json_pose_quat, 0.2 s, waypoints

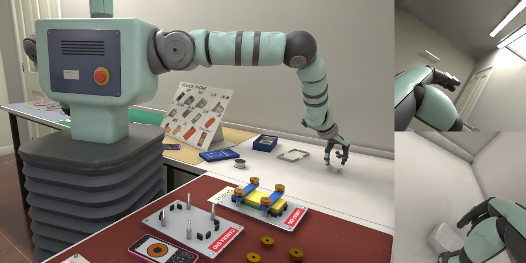R 293 -720 33, 1 -1 -100, 39 -92 1, 28, tips 13 11 105, 13 67 105, 5 36 63. L 487 326 483, 97 21 11, 24 -87 -44, 81, tips 13 10 103, 18 -89 104, 3 -89 105. Base. Camera -729 -521 386, 92 28 -27, 30 -96 2
{"right": {"position": [0.293, -0.720, 0.033], "rotation": [0.005, 0.980, 0.199, 0.003], "gripper": 0.028, "thumb": [0.013, 0.011, 0.105], "index": [0.013, 0.067, 0.105], "middle": [0.005, 0.036, 0.063]}, "left": {"position": [0.487, 0.326, 0.483], "rotation": [0.246, -0.662, 0.081, -0.704], "gripper": 0.081, "thumb": [0.013, 0.010, 0.103], "index": [0.018, -0.089, 0.104], "middle": [0.003, -0.089, 0.105]}, "base": [0.000, 0.000, 0.000]}

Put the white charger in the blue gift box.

{"right": {"position": [0.294, -0.720, 0.026], "rotation": [0.006, 0.980, 0.199, 0.003]}, "left": {"position": [0.487, 0.327, 0.483]}}
